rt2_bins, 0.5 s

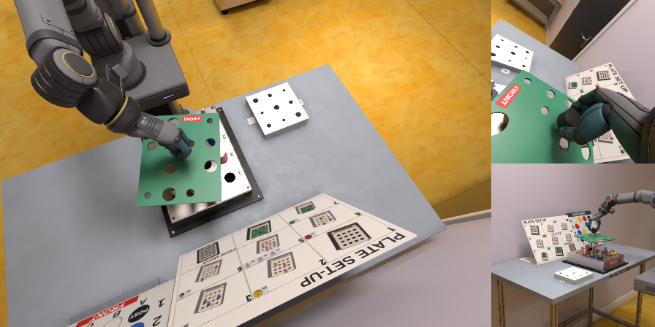R 519 104 198, 0 0 -100, 64 77 0, 23, tips 12 21 104, 17 59 106, 3 56 105. Base. Camera 786 159 660, -35 13 -93, 39 92 -1

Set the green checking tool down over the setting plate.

0 110 141 120 128 127 169 227 128 128 128 128 128 128 128 128 128 128 128 128
